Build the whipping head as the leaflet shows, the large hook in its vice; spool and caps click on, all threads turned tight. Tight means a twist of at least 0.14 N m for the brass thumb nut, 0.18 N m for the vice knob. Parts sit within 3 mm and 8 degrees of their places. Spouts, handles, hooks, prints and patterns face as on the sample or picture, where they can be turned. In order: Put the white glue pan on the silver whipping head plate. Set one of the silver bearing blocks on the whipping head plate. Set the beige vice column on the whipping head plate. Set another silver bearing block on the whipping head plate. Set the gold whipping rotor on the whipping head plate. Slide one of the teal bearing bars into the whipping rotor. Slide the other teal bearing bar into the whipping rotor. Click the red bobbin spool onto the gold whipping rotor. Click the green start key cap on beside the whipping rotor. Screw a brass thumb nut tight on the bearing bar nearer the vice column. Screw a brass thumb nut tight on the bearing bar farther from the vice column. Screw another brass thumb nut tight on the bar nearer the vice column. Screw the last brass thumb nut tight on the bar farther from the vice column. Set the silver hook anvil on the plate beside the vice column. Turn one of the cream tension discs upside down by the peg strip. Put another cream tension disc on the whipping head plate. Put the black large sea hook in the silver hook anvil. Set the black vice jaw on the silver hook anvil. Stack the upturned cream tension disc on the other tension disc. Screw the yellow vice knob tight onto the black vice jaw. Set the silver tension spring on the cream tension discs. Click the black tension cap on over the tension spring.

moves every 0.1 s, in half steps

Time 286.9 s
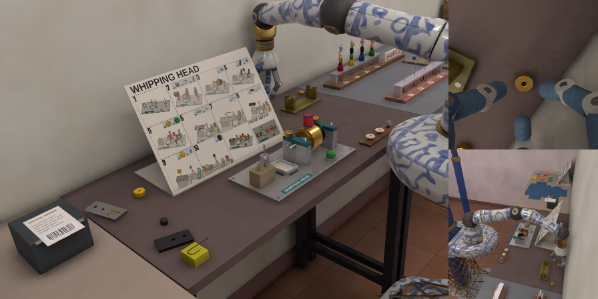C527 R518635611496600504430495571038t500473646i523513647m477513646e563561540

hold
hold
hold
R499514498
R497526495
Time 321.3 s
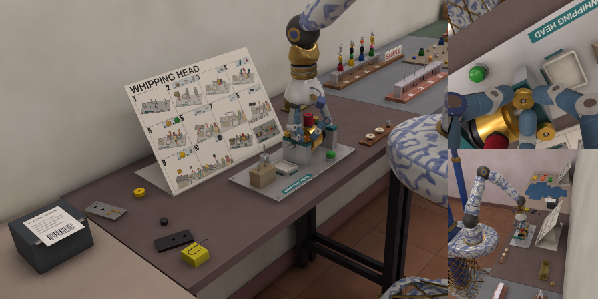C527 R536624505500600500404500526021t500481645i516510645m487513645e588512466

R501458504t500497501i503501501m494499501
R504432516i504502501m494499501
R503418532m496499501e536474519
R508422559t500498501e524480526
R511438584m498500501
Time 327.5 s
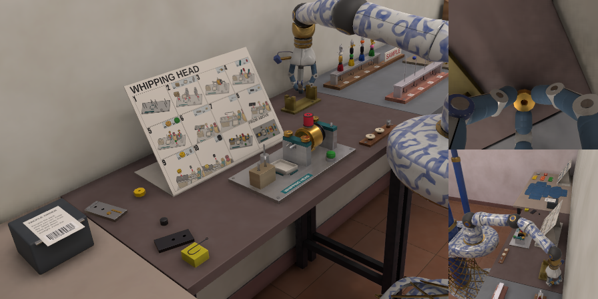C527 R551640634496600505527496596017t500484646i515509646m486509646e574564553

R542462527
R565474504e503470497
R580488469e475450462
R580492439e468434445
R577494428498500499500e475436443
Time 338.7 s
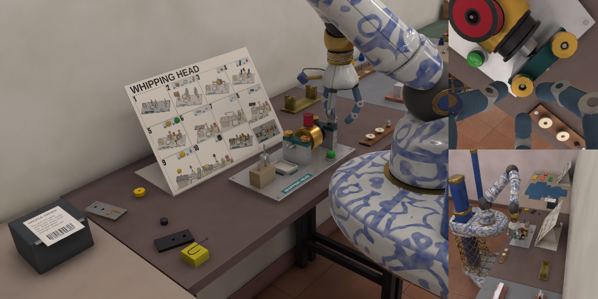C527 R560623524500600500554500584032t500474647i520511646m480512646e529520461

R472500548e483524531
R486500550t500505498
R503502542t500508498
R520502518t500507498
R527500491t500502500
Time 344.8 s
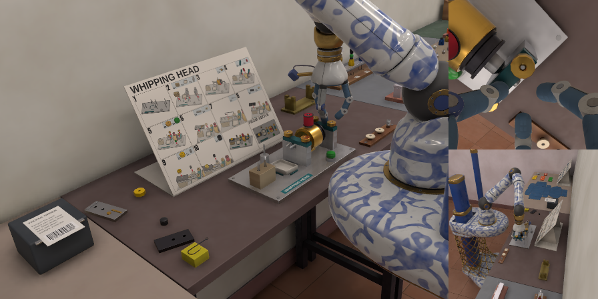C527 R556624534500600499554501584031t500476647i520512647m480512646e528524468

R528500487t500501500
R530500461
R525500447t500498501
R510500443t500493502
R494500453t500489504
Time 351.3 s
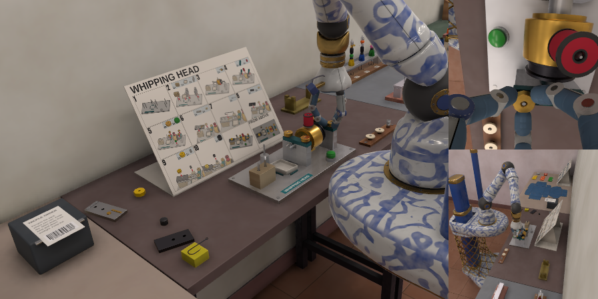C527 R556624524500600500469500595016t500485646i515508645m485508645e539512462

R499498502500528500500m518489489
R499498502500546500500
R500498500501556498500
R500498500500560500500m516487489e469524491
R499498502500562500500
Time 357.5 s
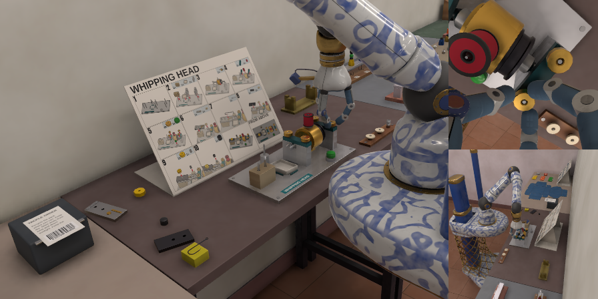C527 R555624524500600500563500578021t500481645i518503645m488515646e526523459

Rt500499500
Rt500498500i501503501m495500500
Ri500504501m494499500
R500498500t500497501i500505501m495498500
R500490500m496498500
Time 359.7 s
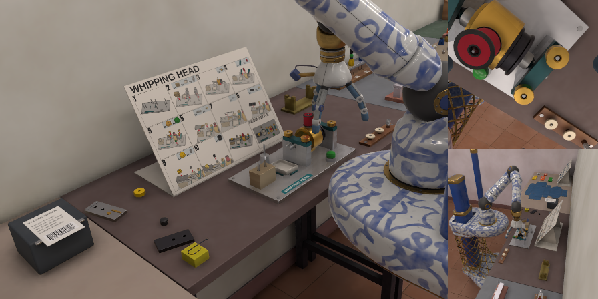C527 R556621524500600500562500578142t500419647i570541647m430541646e526522458

R485474487501484502500t500512500i490494500m511494500
R467466470503472505500t500511500i491494500m510494500
R446470450503462505500t500508500i491495500m510494500e523478419
R429480435503454503500t500506500i491495500m510494500e524484405
R418490427505450504500t500505500i491495500m510494500e529488402
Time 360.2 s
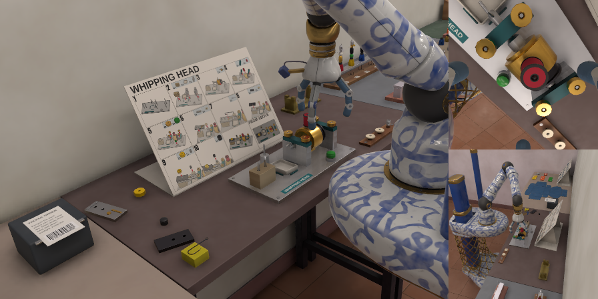C527 R545615514497600502539499592113t500434647i556532647m445531647e531518441

R415498424505448505500t500505500i491495500m510494500e534490408
R414500422505448505500t500507500i491495500m510494500e536494417
R414500422507448506500t500508500i491494500m510494500e540496422
R415498424507448506500t500508500i490494500m510494497e540498432
R412500428507446504500t500508500i490494496m504498500e535502443
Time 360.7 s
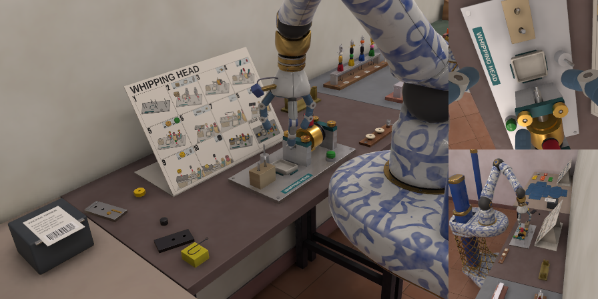C527 R522614494492599506494494600083t500445647i542524647m461522646e541517419

R407500432507446504500t500508500i496498500m504498497e527504456
R401500439509448505500t500508499i496498496m503499497
R398500449509448505500t500506498i499499500m502499500
R393500460509448505500t500505499i490494495m508495497
R388498471510448503500t500502500i499500499m500500499e477516502
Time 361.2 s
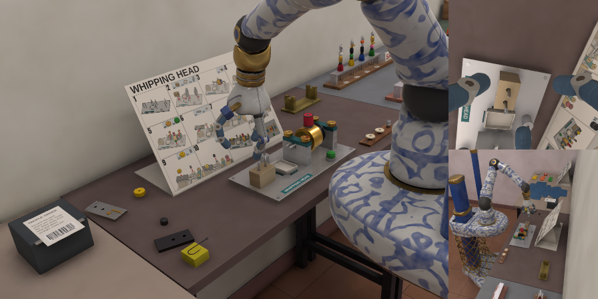C527 R497614479486599509449485585066t500456645i534519644m466520644e544519411

R385498480512448503500t500504500i498499500m502499500e465522507
R385500487512448503500t500512497i492496498m508495498e459524513
R384500493512448503500t500502497i503501500m498501500e455526521
R383500494512448503500t500503499i496498498m504498498e452530522
R383498496513448504500t500495499i507504501m494504501e452534524
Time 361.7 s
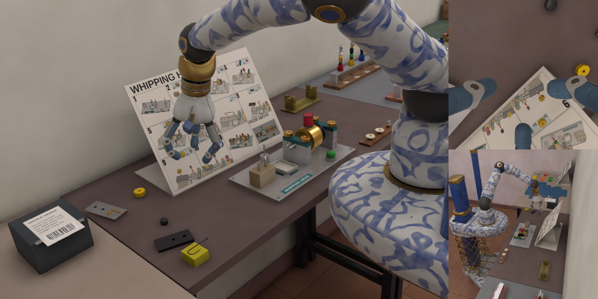C527 R467614475481598512417478550056t500462643i530517642m470517642e533526414

R385498497514448502500
R383500496516448502500i505503501m495503501
R385500497516450502500
R385502497516450502500
R384510499516450500500e445562543
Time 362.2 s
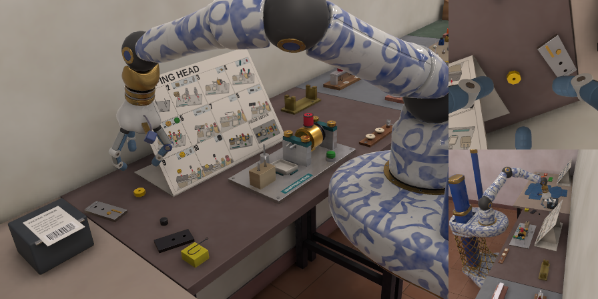C527 R437614472476596515403475504065t500459642i535520643m465520643e520537422

R392530499516450500500e446572543
R402554500518448501500
R427570502516452500500
R453580504516458500500
R476572504512466501500
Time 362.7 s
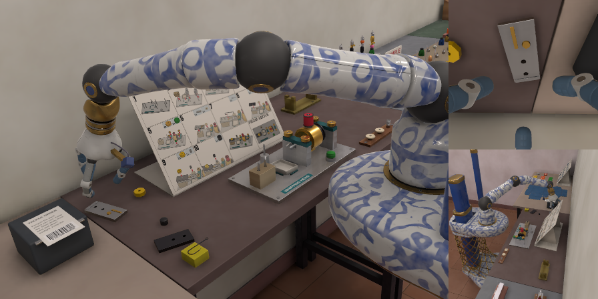C527 R415628471471594518411480460065t500459642i535520643m465520643e508556431

R490556506510476501500
R498532506506486502500
hold
R502502501
R499500502
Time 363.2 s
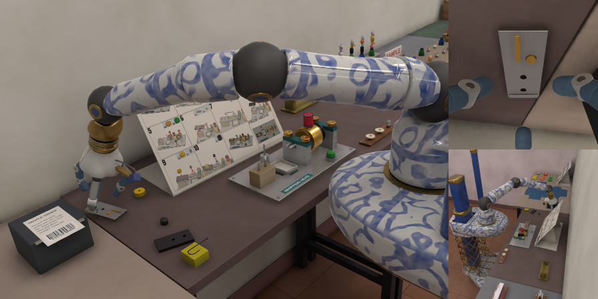C527 R414636471468593519416481449065t500459642i535520643m465520643e508558431

hold
R499508502
R500520500
R500528500500498500500
R500526500t500501499i499500499m501499499
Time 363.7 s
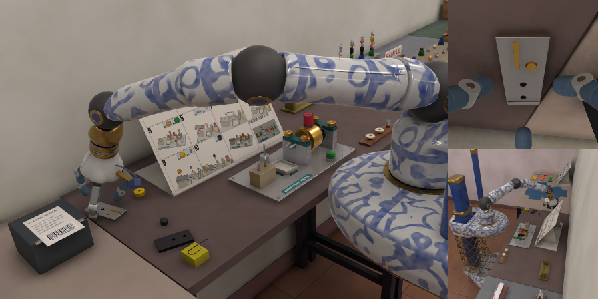C527 R414640471468593519416481448065t500459642i535520643m465520643e507560431

R500518500t500504498i497498499m503498499
R500512500t500501499i500500499m500500499
R500508500t500503497i500500499m500500499
R500508500t500505499i494496498m506497498e499510496
R500510500t500510497i487492496m513492495
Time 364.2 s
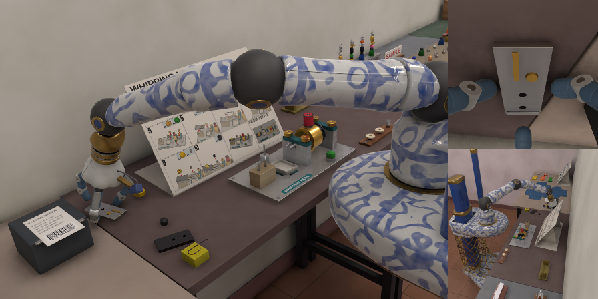C527 R414643471467593518417481448058t500464639i532519640m468519641e507562432

R500512500t500512496i484490494m517490493
R500512500m512493495
R500512500t500507496i490492490m508496492
R499512498t500509493i491490488m504498491
R499514498t500509491i492489488
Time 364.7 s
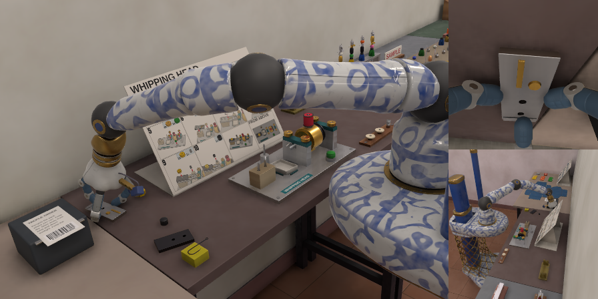C527 R414644472468593519417482448034t500470635i522518635m485509630e506563431

R499512498t500512493i490486490m503498496
R500510500i491485492m502499499
R501510498
hold
R499510498
hold
Ri492483493
R499506498
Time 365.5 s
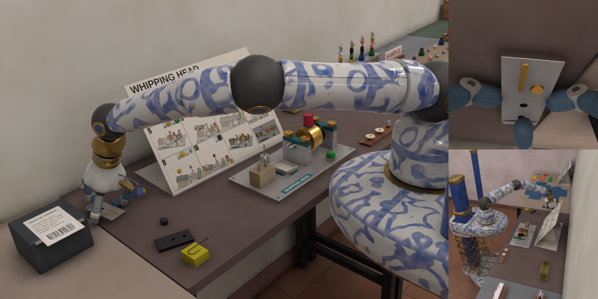C527 R414645472468593519417482448033t500470632i522520633m488507626e506564431

R499502498
R499492498
R501482498i492483492
R500472500
R500468500
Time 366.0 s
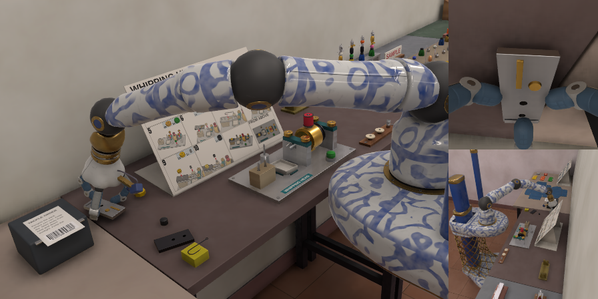C527 R414642471468593519417482448033t500470634i524518634m488507626e507562431

R500478500
R500488500
hold
Ri492483492
hold
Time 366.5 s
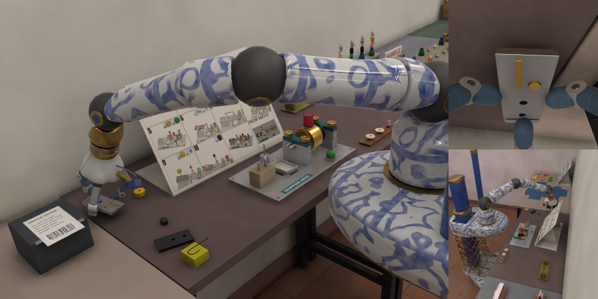C527 R414639471468593519417481448034t500470634i525517634m488507626e507560431

R505490497499498498500
R510480493499492498500
R519470483499486496500
R529466471499482496500
R546460463500476494500e530442467
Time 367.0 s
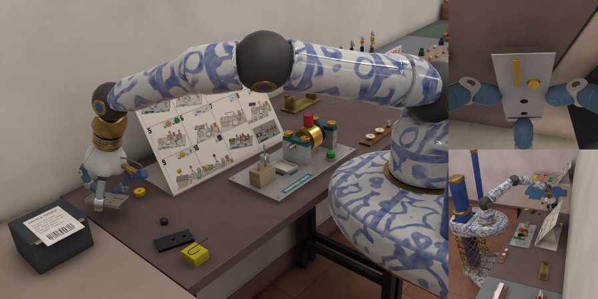C527 R418634467468594514422483439034t500470634i526516634m488507626e510554429

R563456461500470494500e541426466
R582458475500464494500e550412479
R595468493498462493500e554408499
R604478512498460493500e553412517
R606484523498460493500
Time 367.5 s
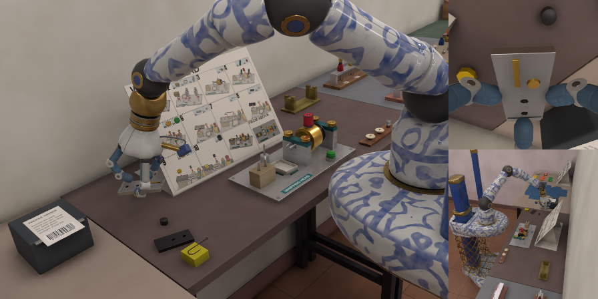C527 R441626464469595504445486417034t500470634i526516634m488507626e523531426

R605488531498460493500
R606492538499460496500
R605492540499460498500
R603492539499460498500e547448555
R605492540496460499500e548456553
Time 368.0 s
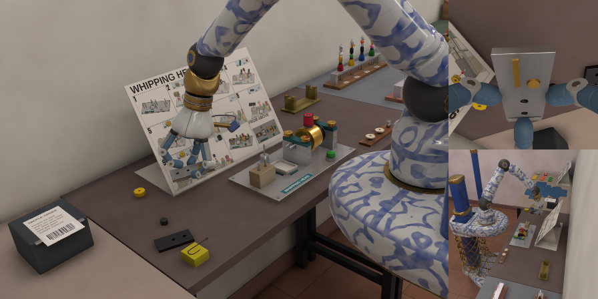C527 R465624472472596493474486404034t500470634i526516634m488507626e536514439

R603494539496460499500
R605494540498460501500
R603492539498460501500
R590494533498464501500
R573496529498472501500
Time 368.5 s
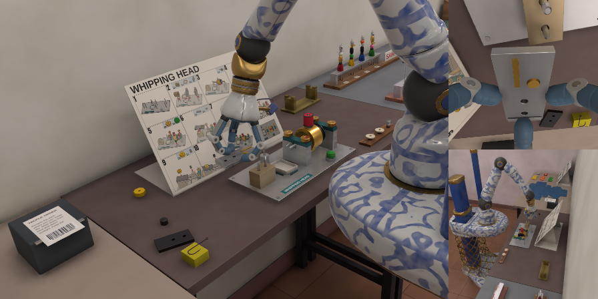C527 R493623481474595480511483402034t500470634i526516634m488507626e549505452

R562498523498478501500e533488538
R556498522499480502500e550486560
R552500523499480502500e561486573
R548500522499482502500e561492571
R539502517499486502500t500514493e550498560
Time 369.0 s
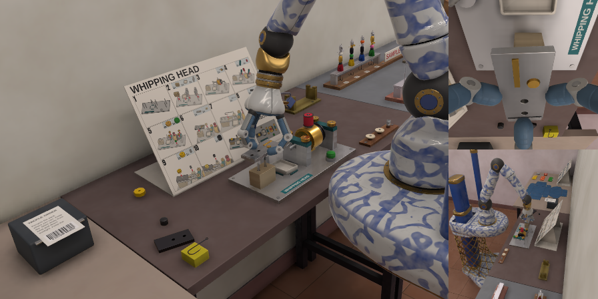C527 R507623486476594475528482406034t500470634i527516634m488507626e561502467

R530504512499488502500e539500548
Re523502529
hold
R500498500
hold
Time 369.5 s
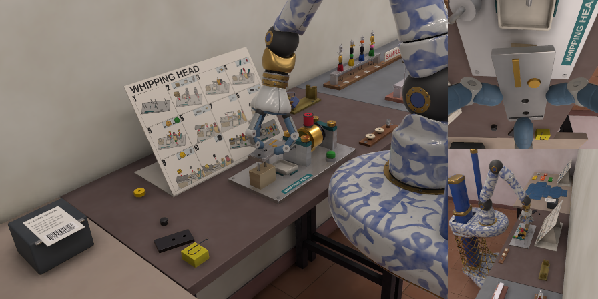C527 R509624487477594473533482407034t500470634i527516635m488507626e567502474

hold
hold
R498500499494510498500
R496500501490518497500
R498500501492514498500
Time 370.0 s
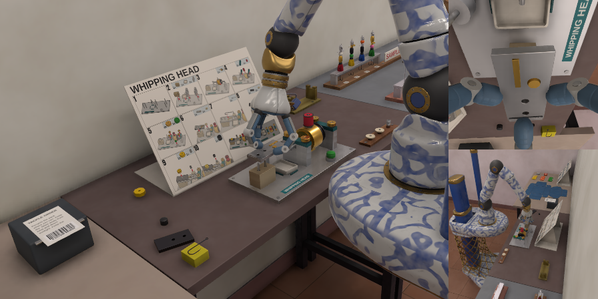C527 R509624488475593471525478406034t500470634i527516635m488507626e566503475

hold
hold
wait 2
R500502500t500513492i488485491
R500508500
R500510500
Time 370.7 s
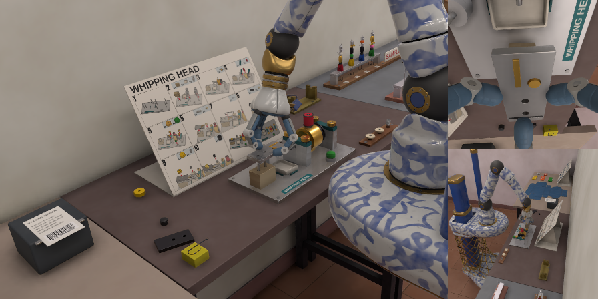C527 R509625487475592471524477406034t500470634i527516635m488507626e566503476

R502508501501500498500
R502508501
R500510500
R500510500e500506516
R500508500e503506518
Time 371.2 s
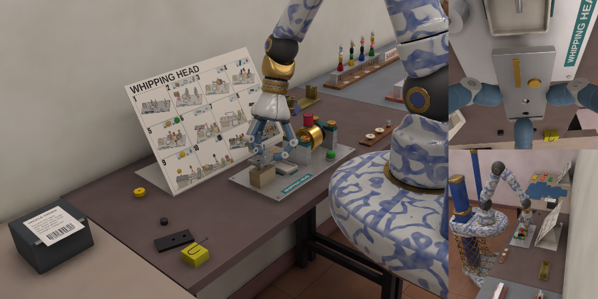C527 R509628487476593471524477406034t500470634i527516635m488507626e565504478

Re504504509
hold
hold
R502508501
R500516500
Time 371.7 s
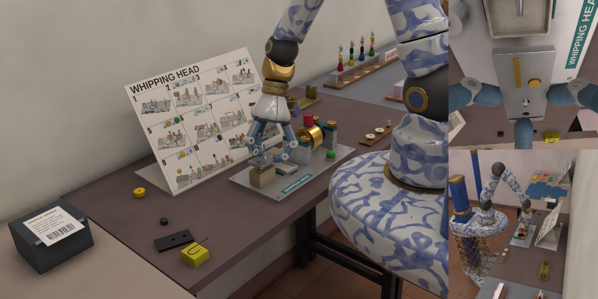C527 R509629487476593471524477406034t500470634i527517635m488507626e565505480

R500516500
R500510500e501508517
R502506501
hold
R500498500
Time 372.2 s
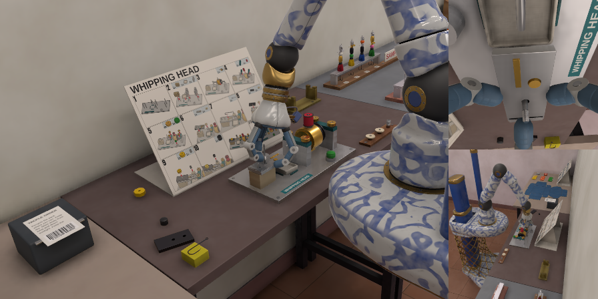C527 R509632488476593471524477406034t500470634i527517635m488507626e565507483

hold
Rt500510494i489491494
Rt500503498i496496498
Rt500499501i501500501
Rt500498502i502500502m499501500
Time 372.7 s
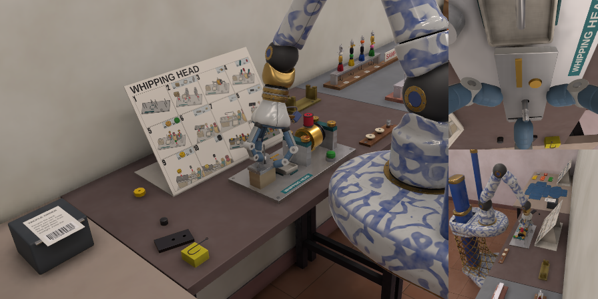C527 R509632487476593471524477406034t500470634i526517635m488507626e565507483

Rt500498502i503501503m498501500
Rt500498503i503501504m497502500
Rt500496506i505502507m492504502
Rt500491510i509504509m483510514
Rt500493507i506503506m485508514
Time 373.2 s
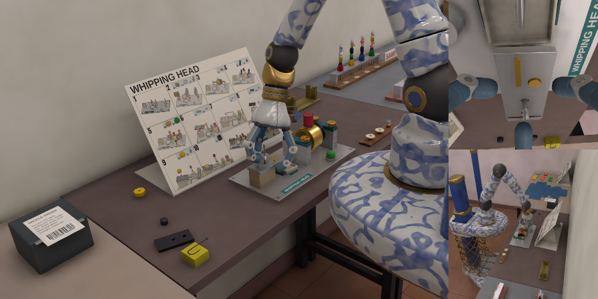C527 R509632488476593471524477406053t500462644i536521645m480512632e565506483

Rt500496502i502501501m484509513
Rt500498500i499499499m481510513
Rt500497500m477512512
Rt500500499m474514511
Rm470515511
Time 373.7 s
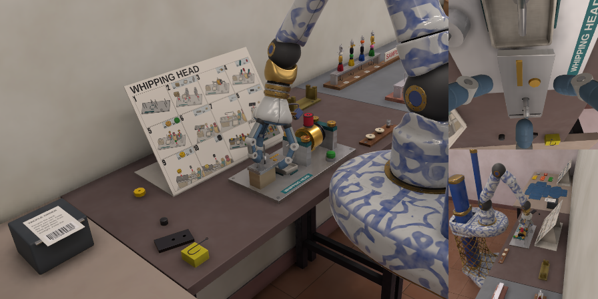C527 R510631489475592471524477406056t500459644i536521645m479514638e566506483

R494512490501500498500t500500499m467517510
Rm465517509
Rt500499501i501500500m463518507
Rm462519506
Rm460520505
R489512487m458521504e495506509
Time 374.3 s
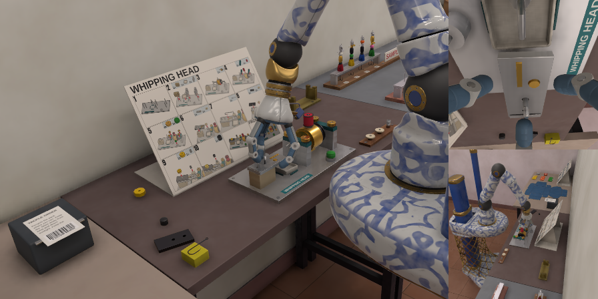C527 R510630489474592470524476406057t500458645i536521645m477514640e566506483

R489510487m456521504e497506510
R489508487m455522503e496504505
R489506487m453523502e495502503
R495498495m498501499e502498501
R502488501m522490500e509496496
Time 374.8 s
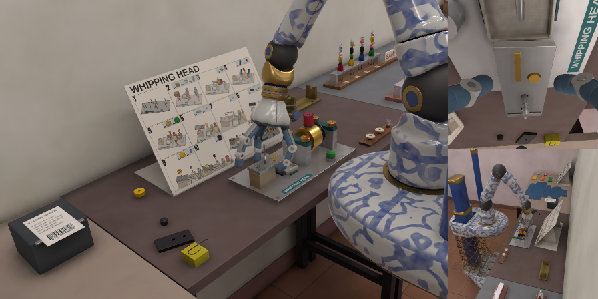C527 R508631487476592471524476406088t500458645i536521645m437534644e567506484

R502488501m526488501e509496496
R500490500m517492499e509496496
R500492500
R500496500
hold
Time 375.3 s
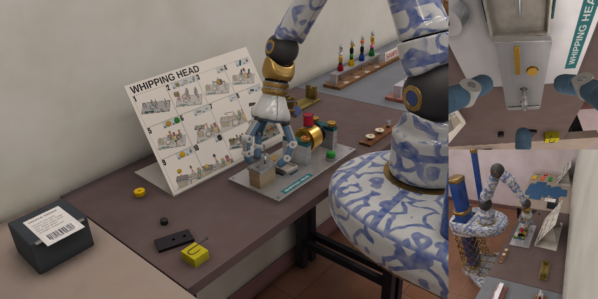C527 R509629487476593471524477406068t500458645i536521645m463521644e569506484

hold
hold
R502482501499506498500t500502497i498499497m503498497
R508462502498516493500t500506493i493496490m508496490
R529446508497530487500t500511489i490494489m510494489
R553442513497542482500t500511491i490494492m510494492
